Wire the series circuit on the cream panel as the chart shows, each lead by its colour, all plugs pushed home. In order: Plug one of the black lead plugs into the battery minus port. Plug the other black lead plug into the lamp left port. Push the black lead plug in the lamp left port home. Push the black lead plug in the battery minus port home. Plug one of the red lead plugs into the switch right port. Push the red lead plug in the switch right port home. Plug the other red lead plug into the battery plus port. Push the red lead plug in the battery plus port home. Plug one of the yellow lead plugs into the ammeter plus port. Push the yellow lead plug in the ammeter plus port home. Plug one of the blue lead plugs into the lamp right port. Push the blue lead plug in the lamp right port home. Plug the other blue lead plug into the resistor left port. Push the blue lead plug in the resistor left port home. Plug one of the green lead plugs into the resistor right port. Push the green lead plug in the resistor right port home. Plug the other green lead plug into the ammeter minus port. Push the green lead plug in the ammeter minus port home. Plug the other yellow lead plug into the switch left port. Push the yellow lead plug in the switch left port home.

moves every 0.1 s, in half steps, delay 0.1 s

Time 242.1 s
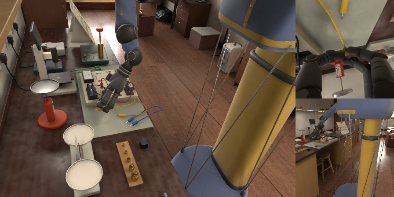C536 R465652430450581469522477405000t500489658i515515662m485500656e476525554

R529410523504518499500t500514492i500478487e495478505
R527414536503528497500e495486497
R520428550505534495500e492488488
R510448574504542493500e495488489
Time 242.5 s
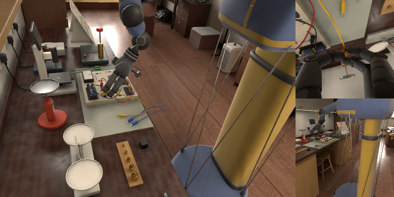C536 R470635438448583478506478403000t500489659i515515663m485500656e475521555

R501466599506550490500t500515491i500477485e495482495
R491484617506556484500e499476513
R478492622506564476500e503472532
R466496615504568468500e501444539
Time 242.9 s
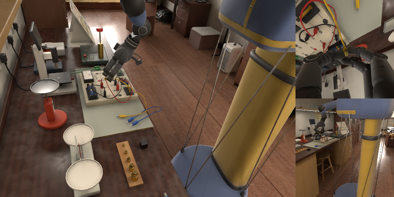C536 R468631461453588498467481408000t500489659i515515663m485500656e476517560

R460500602498570463500e502426545
R458496580491568461500e512442559
R460496565486566456500
R464498556477564454500
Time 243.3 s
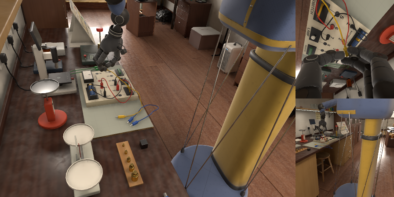C536 R460631480482598509424492435000t500489659i515515663m485500656e478506572

R466498551469564457500
R470502550464562460500
R474506547459562464500e571526613
R476510542454562469500e582532616
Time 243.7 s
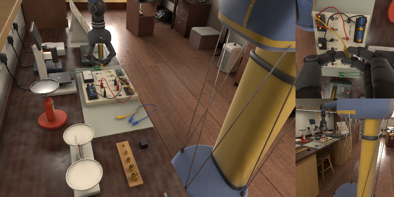C536 R455633489510599487403507476000t500489659i515515663m485500656e489510593

R481516536449562475500e592542616
R489522528449560481500t500514492i500476484m500494496e601548611
R496528522449558489500e605550602
R500530515453556494500e604548590
